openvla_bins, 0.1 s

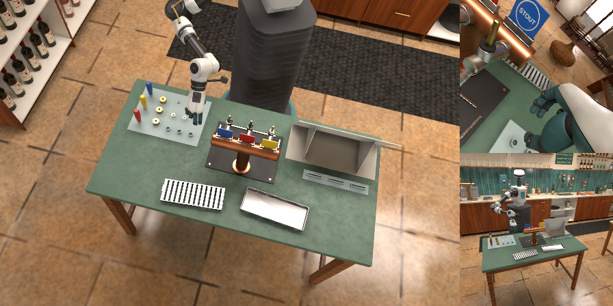R -132 -153 1622, -8 48 88, -14 86 -48, 31, tips 15 24 124, 24 70 125, 6 70 125, -10 40 66, -22 39 59. Base. Camera 1552, 6 -45 -89

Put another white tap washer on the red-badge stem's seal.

118 126 144 127 131 132 84 128 128 128 128 128 128 128 128 128 128 128 128 128 128 128 128 128 128
